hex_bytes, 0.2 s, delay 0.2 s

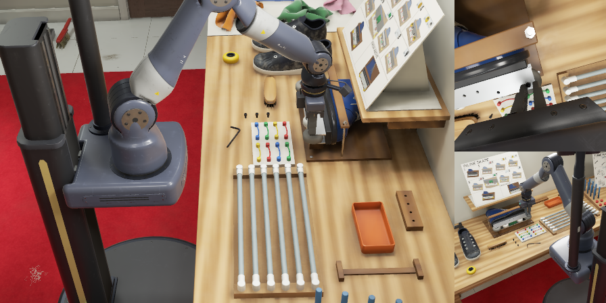R 195 1050 1383, 0 100 0, 0 0 -100, 14. Base. Camera 1144, -2 63 78, 100 4 0

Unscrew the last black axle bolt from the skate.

8EB7DD7F3800800800E297FF7FD7FD
